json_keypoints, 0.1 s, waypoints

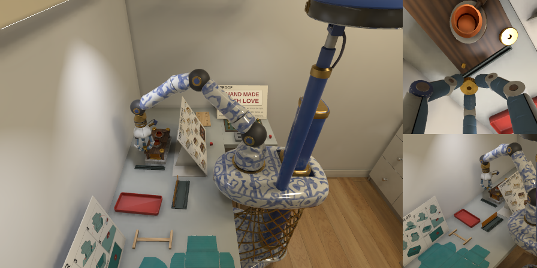R 593 -145 132, 0 0 -100, -35 94 0, 20, tips 0 -19 147, 15 8 147, -16 9 146. Base. Camera 308 827 993, -1 -78 -62, -100 1 1
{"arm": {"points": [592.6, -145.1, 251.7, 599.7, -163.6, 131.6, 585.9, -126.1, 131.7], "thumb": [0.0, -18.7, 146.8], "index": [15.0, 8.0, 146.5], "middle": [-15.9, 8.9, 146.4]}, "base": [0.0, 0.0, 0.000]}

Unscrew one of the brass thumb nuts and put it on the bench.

{"arm": {"points": [595.8, -108.8, 253.4, 595.5, -121.2, 133.4, 596.5, -96.0, 133.4], "thumb": [1.0, -9.7, 142.8], "index": [5.0, 2.0, 141.5], "middle": [-7.9, 2.9, 142.4]}, "base": [0.1, -0.1, 0.000]}
